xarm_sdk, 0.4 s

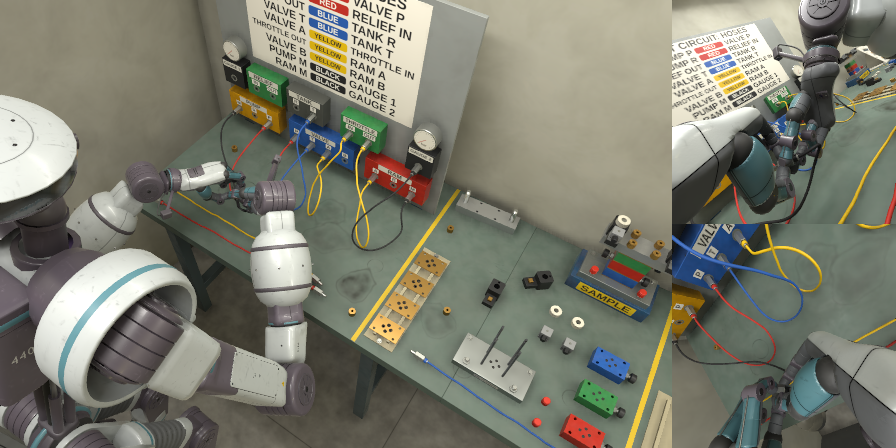R 563 82 923, -12 93 -34, 41 -26 -87, 1, tips 21 42 153, 24 72 155, 9 56 79. L 577 100 921, 46 -27 -85, -73 43 -53, 3, tips 25 -41 133, 27 -72 135, 9 -56 79. Base. Camera -68 -651 2067, 50 32 -80, 56 -83 2
right.set_servo_cartesian([562.6, 82.3, 923.1, -111.1, -20.7, 14.9])
right.set_gripper_position(10)
right.move_thumb(21.2, 41.8, 153.0)
right.move_index(24.1, 71.8, 154.8)
right.move_middle(8.9, 55.5, 78.9)
left.set_servo_cartesian([576.6, 100.2, 921.1, -147.8, -0.3, -120.4])
left.set_gripper_position(20)
left.move_thumb(24.9, -40.5, 133.1)
left.move_index(26.9, -71.7, 135.3)
left.move_middle(8.6, -55.6, 78.7)
base.move(0.0, 0.0, 0.0)

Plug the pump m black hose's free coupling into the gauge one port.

right.set_servo_cartesian([562.3, 82.2, 923.3, -111.1, -20.8, 14.8])
right.set_gripper_position(0)
right.move_thumb(23.6, 64.8, 145.0)
right.move_index(27.8, 49.3, 146.1)
right.move_middle(8.9, 55.4, 78.6)
left.set_servo_cartesian([576.9, 100.3, 920.7, -147.8, -0.3, -120.3])
left.set_gripper_position(58)
left.move_thumb(24.9, -35.8, 133.2)
left.move_index(26.0, -76.5, 135.3)
left.move_middle(8.7, -54.8, 79.3)
